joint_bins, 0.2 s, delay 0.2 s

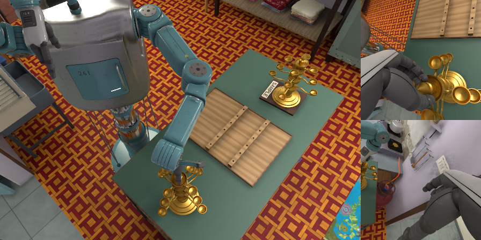R joints 148 20 -80 107 -69 100 -89, 287 -30 1455, 0 0 -100, 100 0 0, 72, tips 15 -12 123, 15 105 124, 6 43 74. L joints 85 28 -80 61 89 -106 -149, 540 250 1101, 37 -2 -93, 93 -4 37, 31, tips 16 -24 125, 24 -69 125, 7 -70 126. Torso joints 446. Base. Camera 865 263 1939, -54 3 -84, 15 99 -7

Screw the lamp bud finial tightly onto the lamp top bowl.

128 128 128 128 128 128 128 192 128 128 128 128 128 128 128 128 128 125 128 135 122 134 137 193 80 128 128 128 128 128 128 128 129 128 128 128 128 128
